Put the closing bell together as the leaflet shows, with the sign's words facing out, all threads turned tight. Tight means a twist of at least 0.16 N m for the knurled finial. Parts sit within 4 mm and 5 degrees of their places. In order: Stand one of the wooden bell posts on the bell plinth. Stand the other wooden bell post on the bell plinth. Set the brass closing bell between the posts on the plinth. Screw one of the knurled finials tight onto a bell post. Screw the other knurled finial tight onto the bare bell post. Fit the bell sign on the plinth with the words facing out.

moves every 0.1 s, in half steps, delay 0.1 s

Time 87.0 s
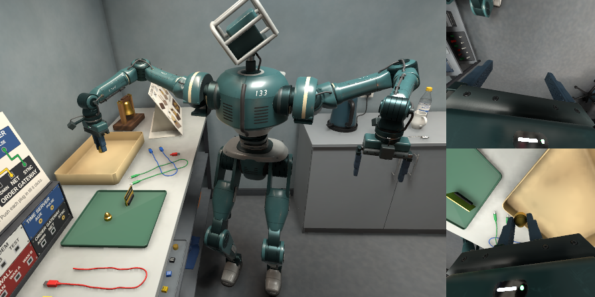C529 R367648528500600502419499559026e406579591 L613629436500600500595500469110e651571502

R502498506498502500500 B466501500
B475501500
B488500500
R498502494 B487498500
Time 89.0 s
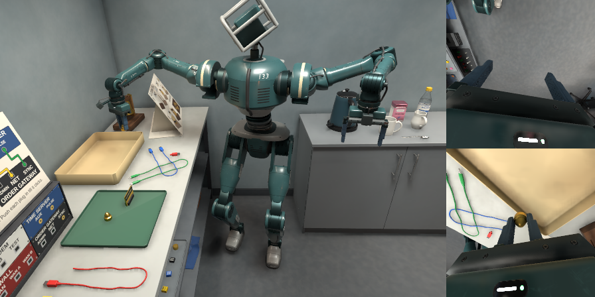C529 R374648578500600501419500559026e414579640 L620628486499600500595500469110e658571551

B477491500
B470488500
B474489500
B487495500
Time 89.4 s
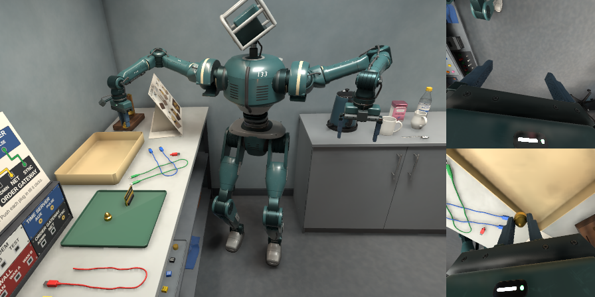C529 R374648590500600500419500559026e413579651 L620628498499600499595500469110e657571562

hold
B500500500
B498498500
B495497500
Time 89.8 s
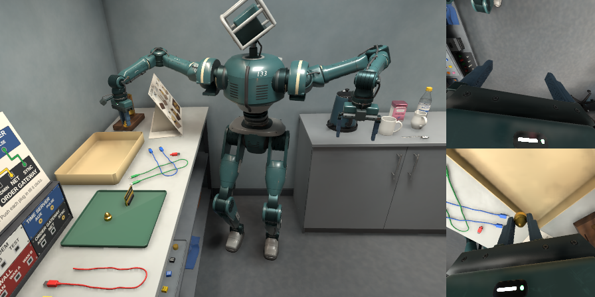C529 R374648590500600501419499559026e413579653 L620629498499600500595500469110e657571564

B494496500
B493496500
B492495500
B491495500
